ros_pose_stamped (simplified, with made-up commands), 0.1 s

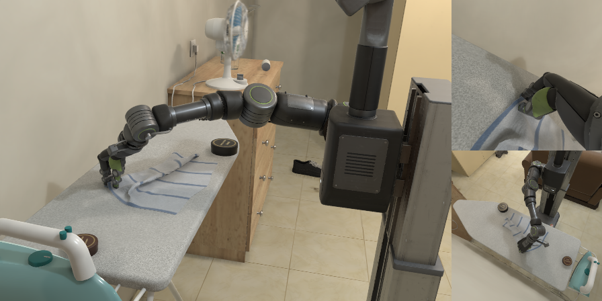R 655 57 896, 0 0 -100, 89 -46 0, 13, tips 16 35 113, 25 63 113, 7 67 115, -11 63 111, -28 66 99. Camera 151 1045 1418, 19 -91 -37, -98 -22 4
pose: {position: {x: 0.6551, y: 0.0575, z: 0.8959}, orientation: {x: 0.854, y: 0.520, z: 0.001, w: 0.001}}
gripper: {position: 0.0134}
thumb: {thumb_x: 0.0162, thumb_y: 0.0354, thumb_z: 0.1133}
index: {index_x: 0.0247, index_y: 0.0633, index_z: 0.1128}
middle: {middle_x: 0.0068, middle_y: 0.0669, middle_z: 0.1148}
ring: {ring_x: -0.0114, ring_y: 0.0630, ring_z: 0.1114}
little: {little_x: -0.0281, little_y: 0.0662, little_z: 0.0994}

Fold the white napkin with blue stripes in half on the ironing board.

pose: {position: {x: 0.6513, y: 0.0602, z: 0.8938}, orientation: {x: 0.854, y: 0.521, z: -0.001, w: -0.001}}
gripper: {position: 0.0000}
thumb: {thumb_x: 0.0199, thumb_y: 0.0618, thumb_z: 0.1006}
index: {index_x: 0.0231, index_y: 0.0466, index_z: 0.1072}
middle: {middle_x: 0.0058, middle_y: 0.0581, middle_z: 0.1117}
ring: {ring_x: -0.0114, ring_y: 0.0573, ring_z: 0.1114}
little: {little_x: -0.0281, little_y: 0.0589, little_z: 0.0995}
